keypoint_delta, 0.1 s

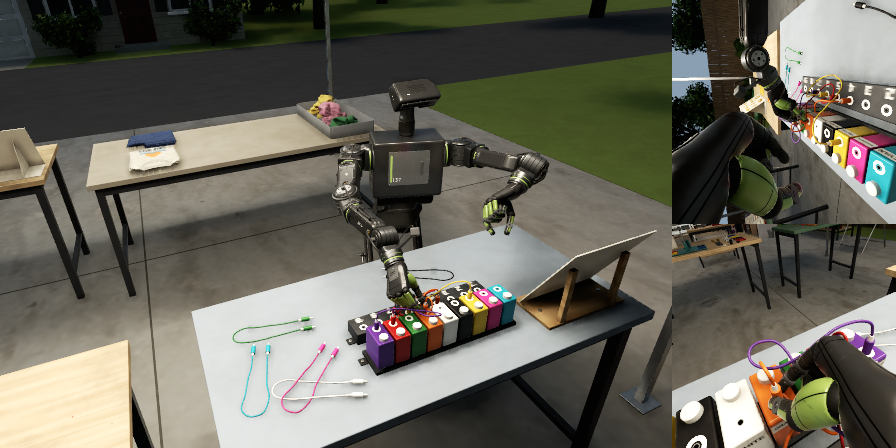R 208 815 977, 62 74 -26, -38 -1 -93, 0, tips 17 39 124, 16 59 126, 7 45 63, -10 43 56, -22 42 51. L 442 664 1118, -5 70 -71, 100 0 -7, 13, tips 15 -27 124, 15 -67 125, 6 -44 74, -10 -40 66, -22 -39 60. Base. Camera 935, -2 49 87, 100 4 0

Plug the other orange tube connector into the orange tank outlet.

R501510501499503502499503502t502531484i507468483m500500500r500500500l500500500 L500500499496501501505501500t500500500i500500500m500500500r500500500l500500499 B500500500
